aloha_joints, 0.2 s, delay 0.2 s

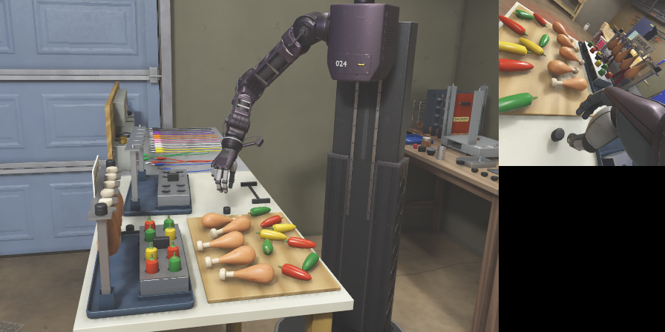R joints -11 51 -22 108 22 -41 31, 376 -269 85, 0 0 -100, 99 14 0, 31, tips 13 18 104, 20 61 105, 5 63 105, -9 33 55, -18 33 50. Torso joints 846. Base. Camera 1515 524 535, -82 -51 -27, -54 84 2
[-0.199, 0.886, -0.383, 1.880, 0.383, -0.724, 0.539, 0.39, 0.013, 0.018, 0.104, 0.020, 0.061, 0.105, 0.005, 0.063, 0.105, -0.009, 0.033, 0.055, -0.018, 0.033, 0.050, 0.846, 0.000, 0.000, 0.000]

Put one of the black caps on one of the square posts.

[-0.175, 0.828, -0.420, 1.761, 0.362, -0.645, 0.502, 0.43, 0.013, 0.015, 0.105, 0.020, 0.063, 0.105, 0.005, 0.063, 0.105, -0.009, 0.033, 0.055, -0.017, 0.033, 0.050, 0.845, 0.000, 0.000, 0.000]
